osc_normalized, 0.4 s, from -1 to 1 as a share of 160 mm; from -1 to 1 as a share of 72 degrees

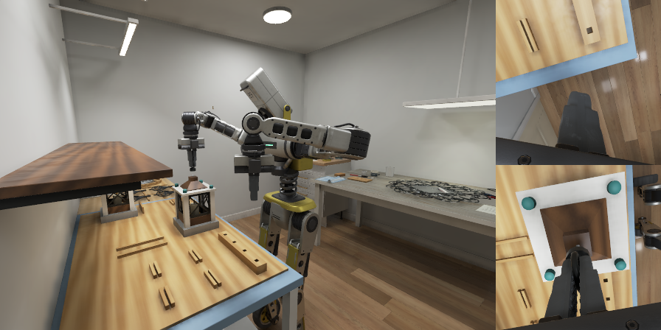R 444 -149 316, 0 0 -100, -100 -6 0, 5. L 434 336 285, 0 0 -100, -87 50 0, 0. Base. Camera 795 856 486, -54 -82 -17, -83 55 -1

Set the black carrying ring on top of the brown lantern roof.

[-0.001, 0.003, -0.035, 0.000, 0.000, 0.000, 1.00, 0.000, 0.000, 0.000, 0.000, 0.000, 0.000, 1.00, 0.000, 0.000, 0.000]
